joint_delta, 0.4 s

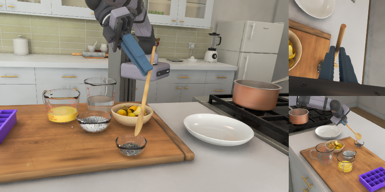R joints 79 48 52 48 69 32, 359 -570 213, 73 -11 -68, 53 -54 66, 10. Torso joints 847. Camera 630 -1089 303, -44 85 -27, 88 48 6

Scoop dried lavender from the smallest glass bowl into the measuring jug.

R512488550548475484490
